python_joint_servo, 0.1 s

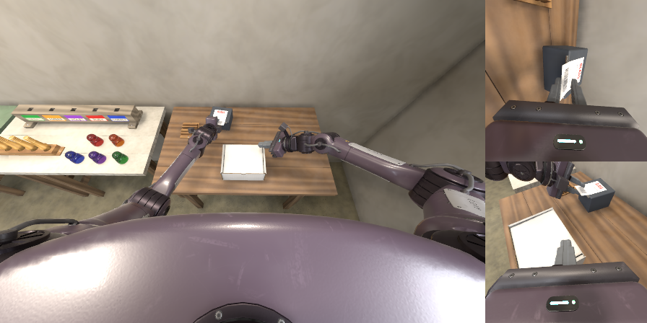R joints 44 49 -75 87 -23 10 -134, 539 -86 142, 35 74 -58, 90 -43 0, 0. L joints 25 8 -27 55 1 -18 -69, 718 140 88, 83 -13 -54, 53 -9 84, 19. Torso joints 858. Base. Head 0 62. Camera 119 -1 770, 47 0 -88, 0 -100 0
right.servo_j([0.766, 0.858, -1.317, 1.521, -0.405, 0.176, -2.330])
right.gripper.move(0.000)
left.servo_j([0.433, 0.146, -0.467, 0.953, 0.015, -0.323, -1.197])
left.gripper.move(0.019)
torso.move(0.858)
base.move(0.000, 0.000, 0.000)
head.move(0.002, 1.082)

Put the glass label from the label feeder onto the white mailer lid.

right.servo_j([0.768, 0.852, -1.318, 1.512, -0.407, 0.179, -2.331])
left.servo_j([0.442, 0.143, -0.468, 0.941, 0.019, -0.310, -1.198])
left.gripper.move(0.000)
